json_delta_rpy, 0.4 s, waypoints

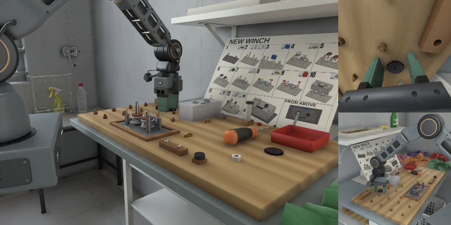R 518 217 33, 0 0 -100, 78 62 0, 50. Camera 234 -589 219, 33 92 -24, 94 -34 0

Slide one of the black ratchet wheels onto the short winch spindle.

{"arm": {"position": {"x": -0.5, "y": -0.6, "z": -2.1}, "rotation": {"roll": 0.0, "pitch": -0.1, "yaw": 0.0}, "grip": 0.10}}
